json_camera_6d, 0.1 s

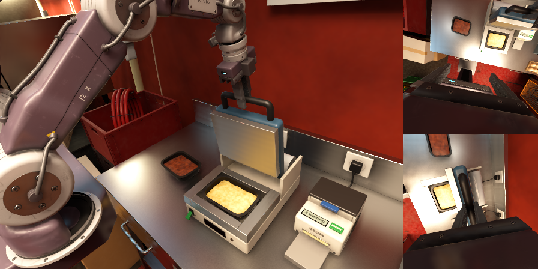R 127 -98 687, 28 70 65, 62 -66 44, 20. L -207 -204 577, 11 85 52, 70 31 -65, 110. Camera 698, -11 -85 -52
{"right": {"position": [0.127, -0.098, 0.687], "rotation": [-0.734, -0.281, 0.618, 0.617, -0.655, 0.436], "gripper": 0.020}, "left": {"position": [-0.207, -0.204, 0.577], "rotation": [0.707, -0.435, 0.557, 0.698, 0.307, -0.647], "gripper": 0.110}}

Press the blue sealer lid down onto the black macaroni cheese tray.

{"right": {"position": [0.117, -0.088, 0.680], "rotation": [-0.735, -0.281, 0.617, 0.626, -0.632, 0.457], "gripper": 0.000}, "left": {"position": [-0.206, -0.204, 0.577], "rotation": [0.707, -0.436, 0.557, 0.698, 0.306, -0.647], "gripper": 0.110}}
